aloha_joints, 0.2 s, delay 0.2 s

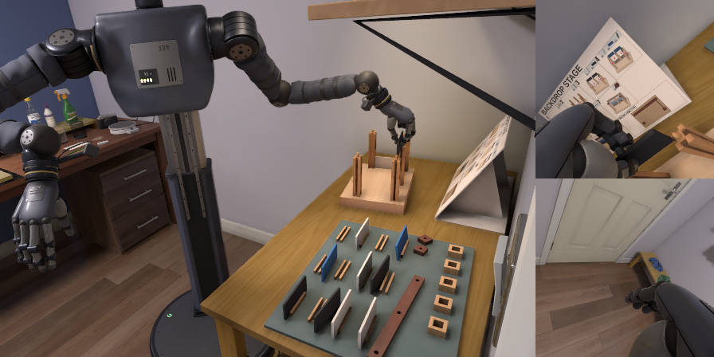R joints 55 58 -79 123 30 -71 73, 484 -208 253, 0 0 -100, 100 0 0, 96, tips 15 -12 123, 21 106 124, 4 106 125, -13 107 122, -28 104 102. L joints -46 21 72 105 35 -64 5, 70 714 227, -18 12 -98, -53 -85 -1, 2, tips 15 -38 125, 24 -55 126, 7 -55 126, -10 -41 59, -21 -41 54. Torso joints 853. Base. Camera 1176 178 664, -90 7 -42, 12 99 -9
[-0.800, 0.358, 1.253, 1.829, 0.607, -1.111, 0.081, 0.02, 0.015, -0.038, 0.125, 0.024, -0.055, 0.126, 0.007, -0.055, 0.126, -0.010, -0.041, 0.059, -0.021, -0.041, 0.054, 0.966, 1.006, -1.376, 2.145, 0.515, -1.231, 1.267, 1.00, 0.015, -0.012, 0.123, 0.021, 0.106, 0.124, 0.004, 0.106, 0.125, -0.013, 0.107, 0.122, -0.028, 0.104, 0.102, 0.853, 0.000, 0.000, 0.000]

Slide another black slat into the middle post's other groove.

[-0.788, 0.349, 1.244, 1.809, 0.619, -1.088, 0.074, 0.00, 0.016, -0.045, 0.123, 0.023, -0.051, 0.125, 0.006, -0.053, 0.125, -0.010, -0.042, 0.059, -0.021, -0.040, 0.053, 0.966, 1.005, -1.376, 2.144, 0.515, -1.231, 1.267, 1.00, 0.015, -0.012, 0.123, 0.021, 0.106, 0.124, 0.004, 0.106, 0.125, -0.013, 0.107, 0.122, -0.028, 0.104, 0.102, 0.853, 0.000, 0.000, 0.000]
